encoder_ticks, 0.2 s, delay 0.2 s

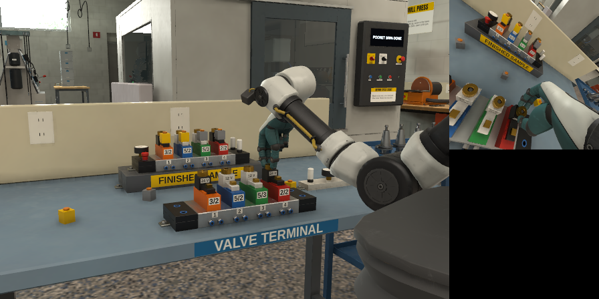R joints 39 0 86 -17 -91 24, 602 -277 113, 0 1 -100, 87 -49 -1, 17, tips 12 32 123, 24 63 125, 6 65 125, -10 41 57, -22 41 51. Torso joints 354. Base. Camera -49 490 323, 72 -67 -17, -68 -73 0
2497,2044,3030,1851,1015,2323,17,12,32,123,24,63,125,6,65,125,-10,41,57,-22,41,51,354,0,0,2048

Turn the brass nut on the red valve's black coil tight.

2622,1976,2744,1568,884,2881,1,18,47,119,23,55,122,6,54,121,-11,42,56,-21,41,51,354,0,0,2048
